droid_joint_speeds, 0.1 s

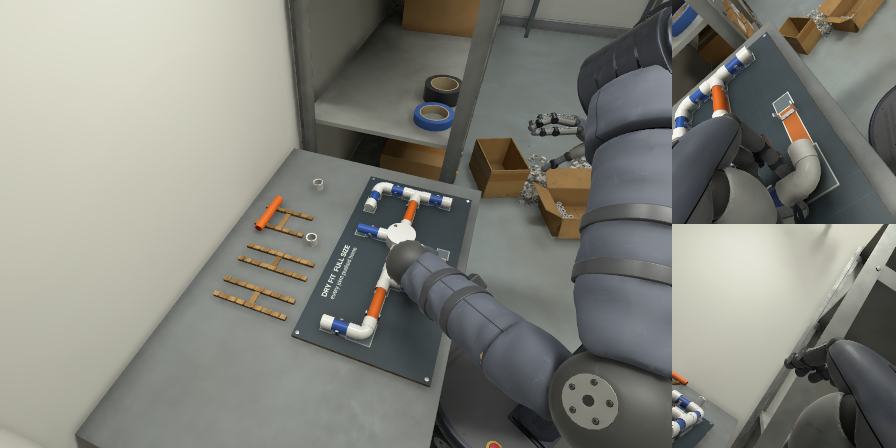R joints -47 39 -19 122 -4 33 13, 258 -102 152, 61 61 -50, 36 35 86, 96, tips 15 -12 123, 21 106 124, 4 106 125, -13 107 122, -28 104 102. L joints -53 49 13 120 79 -46 -66, 217 315 28, -2 -1 -100, -50 87 0, 13, tips 17 -27 124, 16 -65 125, 7 -45 63, -10 -43 56, -22 -42 51. Torso joints 842. Camera -36 718 700, 54 -41 -73, -61 -79 -1

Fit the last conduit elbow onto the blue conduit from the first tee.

[-0.01, 0.00, 0.01, 0.00, 0.00, 0.01, 0.00, 0.00, 0.000, 0.000, 0.000, 0.000, 0.000, 0.000, 0.000, 0.000, 0.000, 0.000, 0.000, 0.000, 0.000, 0.000, 0.000, -0.01, -0.01, 0.01, 0.01, -0.01, 0.00, 0.00, 0.82, 0.002, 0.017, 0.000, 0.005, -0.018, 0.001, 0.000, 0.000, 0.000, 0.000, 0.000, 0.000, 0.000, 0.000, 0.000, 0.000]
